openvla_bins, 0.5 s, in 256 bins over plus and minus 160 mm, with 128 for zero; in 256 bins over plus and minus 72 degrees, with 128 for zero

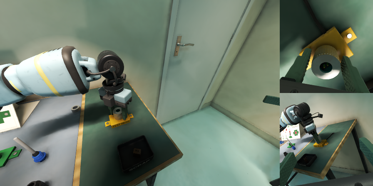R 325 37 205, -85 -24 48, 53 -30 79, 110. L -89 88 392, -1 83 56, 90 25 -36, 52. Base. Camera 332, 0 -83 -56

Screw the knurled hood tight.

128 128 128 128 128 128 255 128 128 128 128 43 71 121 128 128 128
